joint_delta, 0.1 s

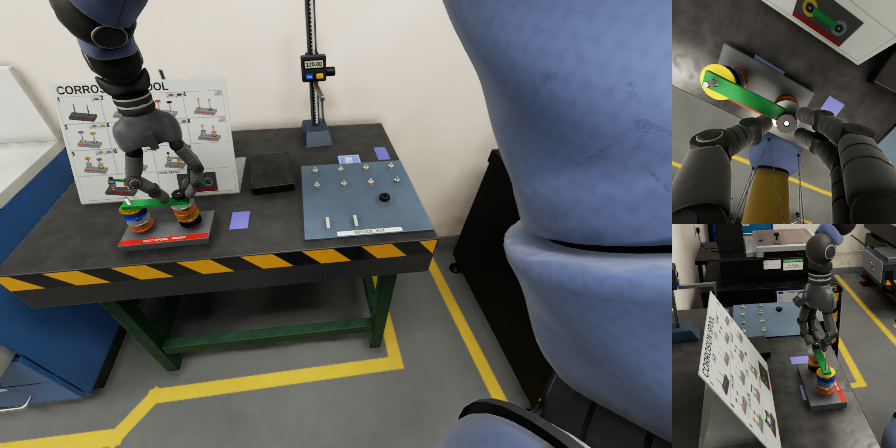R joints 141 -6 -147 99 -22 43 -85, 753 93 130, 0 0 -100, 17 -98 0, 29, tips 0 -27 177, 15 25 178, -15 25 178. Torso joints 511. Base. Camera 132 -32 531, 67 -27 -69, -38 -93 0

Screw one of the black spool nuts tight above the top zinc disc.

R504500495505512498261499t500500500i500500500m500500500 T499 B500500500
